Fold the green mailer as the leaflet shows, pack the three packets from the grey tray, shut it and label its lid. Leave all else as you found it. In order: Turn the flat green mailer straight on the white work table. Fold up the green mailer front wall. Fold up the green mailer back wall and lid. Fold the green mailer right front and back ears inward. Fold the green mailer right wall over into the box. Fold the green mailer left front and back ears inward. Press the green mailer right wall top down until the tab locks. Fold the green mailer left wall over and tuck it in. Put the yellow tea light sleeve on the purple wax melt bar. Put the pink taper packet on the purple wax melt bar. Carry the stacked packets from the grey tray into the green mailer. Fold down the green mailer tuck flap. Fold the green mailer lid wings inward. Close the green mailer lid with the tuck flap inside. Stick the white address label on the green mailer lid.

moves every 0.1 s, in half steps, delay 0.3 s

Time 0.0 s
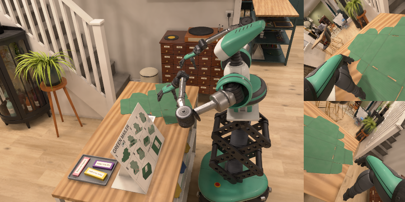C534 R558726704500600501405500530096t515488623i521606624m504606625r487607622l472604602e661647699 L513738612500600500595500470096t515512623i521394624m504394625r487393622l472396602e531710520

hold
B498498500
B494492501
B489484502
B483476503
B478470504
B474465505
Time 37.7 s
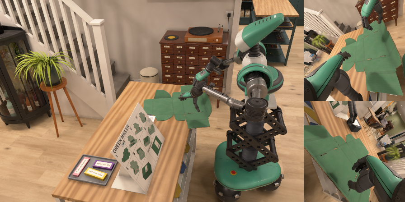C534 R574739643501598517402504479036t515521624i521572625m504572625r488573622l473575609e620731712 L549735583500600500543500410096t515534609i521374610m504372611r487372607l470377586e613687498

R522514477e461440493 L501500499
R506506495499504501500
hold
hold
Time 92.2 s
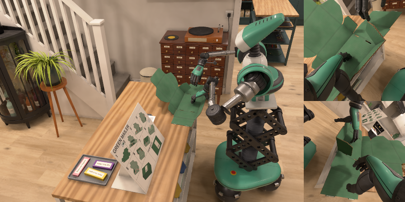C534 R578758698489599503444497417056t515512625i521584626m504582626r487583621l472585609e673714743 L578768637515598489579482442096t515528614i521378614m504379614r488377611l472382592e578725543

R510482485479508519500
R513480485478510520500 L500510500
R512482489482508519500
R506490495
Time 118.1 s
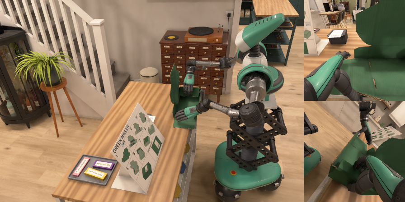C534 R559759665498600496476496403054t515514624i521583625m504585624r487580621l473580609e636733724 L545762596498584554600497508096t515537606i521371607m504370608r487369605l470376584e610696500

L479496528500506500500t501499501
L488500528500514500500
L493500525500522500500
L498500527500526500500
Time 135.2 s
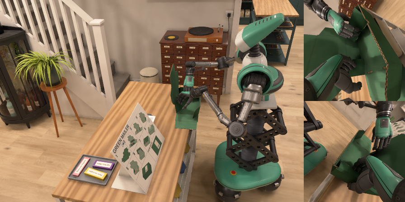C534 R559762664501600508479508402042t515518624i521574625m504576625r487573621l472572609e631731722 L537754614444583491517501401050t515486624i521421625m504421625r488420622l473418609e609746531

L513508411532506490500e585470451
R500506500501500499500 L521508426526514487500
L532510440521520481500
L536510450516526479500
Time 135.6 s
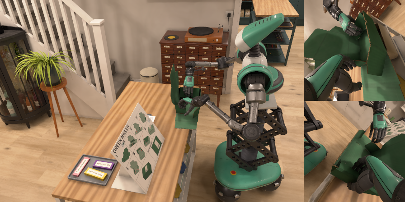C534 R559762664501600508479508402042t515518625i521574625m504576625r487573621l472572609e631732722 L540756598451586510516520403050t515486624i521421625m504420625r488420622l473418609e625740516

L537510457515530481500
L541512459515530481500
L547512459515530481500
L559512464512526483500
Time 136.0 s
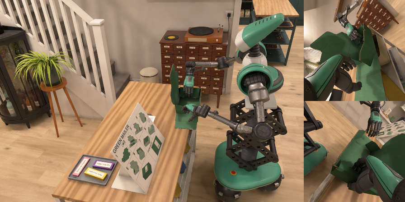C534 R559762664502600508479508403042t515518625i521574625m504576625r487573621l472572609e631731722 L546758586463588529506533406050t515486624i521421625m504420625r488420622l473418609e635737512

L579512476506516489500
L583514504502508493500
L563512545
L525506562497502503500e506500500
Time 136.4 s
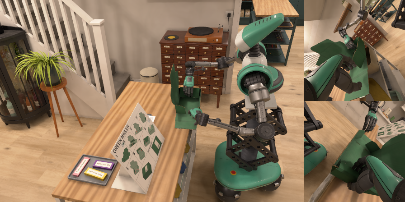C534 R559762664502600508479508403042t515518625i521574625m504576625r487573621l472572609e631731722 L556760578481588543492542410050t515486624i522421625m504420625r488420622l473418609e639737512

Rt501507499i500499500m500497499 L483496552488504514500
L455486531481506523500
L443482523476506527500
Rt501509499r500499500 L445482526478504526500
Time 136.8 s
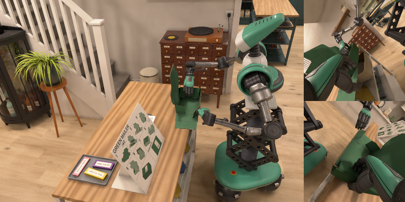C534 R559762664502600508479508403042t514518624i521574625m504576625r487573621l472572609e631731722 L569763584484588544490543410050t515486624i522421625m504420625r488420622l473418609e648737513

Rt501511499i500498500 L452482536477502522500
L461482547475500517500
L468484554474500513500
R501506501t501509499 L478486556476500506500
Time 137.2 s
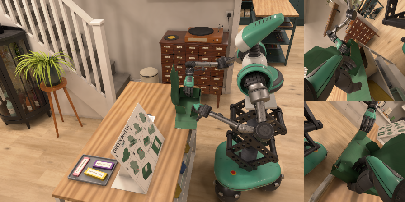C534 R559762664502600508479509403043t515517624i521574625m504575625r487573621l472572609e631731722 L558760590470590531481526405050t515486624i522421625m504420625r488420622l473418609e635735510

Rt501508499 L491490558476502492500
Rt500507499i500499500 L506494557479504481500
L516498553484506471500i499499500
Rt500506499 L525500545490508466500
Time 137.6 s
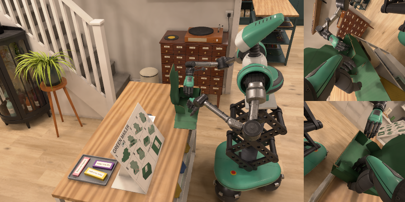C534 R559762664502600509479509403042t515518625i521575625m504576625r487572621l472572609e631731722 L552757599462591515479507403050t515486624i522421625m504421625r488420622l473418609e617730510

Rt500507499m499498500 L531502537492508461500i500498500
L522502521495506474500
Rt500508499 L497498497501500501500
Ri501498500 L474490469508494526500
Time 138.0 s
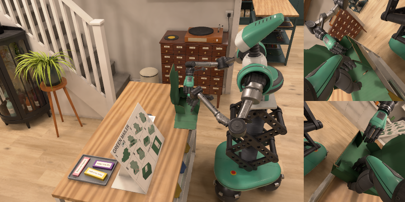C534 R559762664502600508479509403042t515518624i521575625m504576625r487572621l472572609e631731722 L555756609479598504475499403050t515486624i521422625m504420625r488420622l473418609e602733520

L462480442509492536500
L463472431507490531500
L466468436506482521500
L473470457505474509500t500505500i500495500m500495500r500495500l500495500
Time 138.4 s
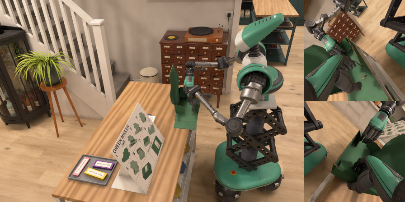C534 R559762664502600508480508402042t515518624i521575625m503576625r487572621l472572609e631731722 L555756610483598504475500403051t515486624i521420625m504420625r488420622l473418609e601733521

L484476482503468497500t500511500i500490500m500490500r500489500l500491499
L492482500502464490500t500515500i500485500m500485500r500485500l500488497
Rt501507499 L495486510502462487500t500517500i500484500m500483500r500484500l500487495
L497488511503462486500t500517498i500484498m500483499r500486500l499487494
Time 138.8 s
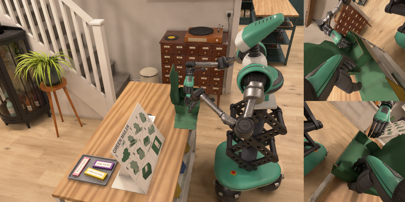C534 R559762664502600508479509403042t515518624i522575625m503576625r487572621l472572609e631731722 L548750598467594506487501401053t515487624i521419625m504419625r488419622l473416610e610726510

Rt501506499i500499500 L499490514505462487500t500517495i500485495m500483496r500483496l500489494e491516517
L501492513505462487500t500516493i500484492m500486494r500483492l500488492
L501494513505462490500t502514492i500487492m500488493r500489494l500487490
Rt500508499i500498500 L502496514505462490500t500508495m500492495r500492495
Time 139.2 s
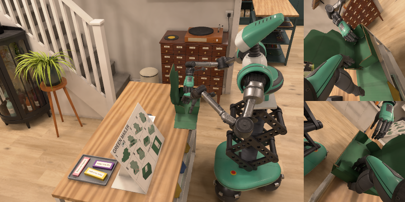C534 R559762664502600508479508403042t515518624i522575625m503576625r487572621l472572609e631731722 L547747598473596500509503400090t515505625i521400625m504401626r488401622l472402606e608726511

Rm501497500 L505498514504462493500t499504497
Rt501509499 L505500514506460495500t499501499
L506502516504460496500
Rt500508499 L506502516504460496500
